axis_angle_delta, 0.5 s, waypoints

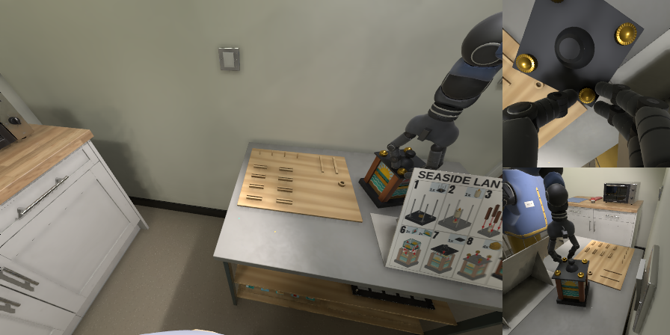R 724 -295 189, -1 0 -100, -61 -80 0, 23, tips 0 -24 177, 15 22 178, -15 22 178. Base. Camera 135 21 611, 70 24 -68, 32 -95 -1

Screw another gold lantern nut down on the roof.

position: -0.2 0.0 -0.1; rotation: 0.00 0.00 1.00 58.1; gripper: 2.4; thumb: 0.0 0.0 0.0; index: 0.0 0.0 0.0; middle: 0.0 0.0 0.0
base: 0.0 0.0 0.0
